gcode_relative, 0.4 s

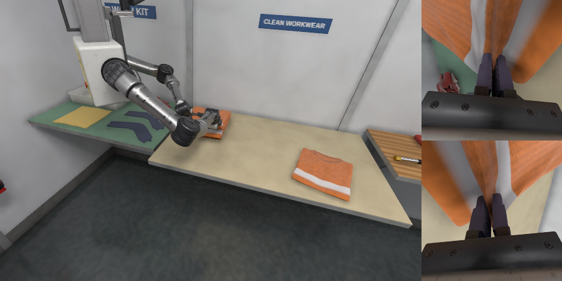R 544 -272 890, 49 43 -76, 57 50 65, 7. L 427 -138 889, 49 43 -76, -58 -50 -65, 6. Base. Camera -126 -1194 1555, 47 68 -57, 84 -54 5

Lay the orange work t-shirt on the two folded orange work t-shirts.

T1 G91 G1 X-16.4 Y-13.9 Z-17.7 A0.7 B-0.8 C0.4 S0.0
T2 G91 G1 X-16.4 Y-14.8 Z-17.6 A0.6 B-0.8 C0.4 S4.8
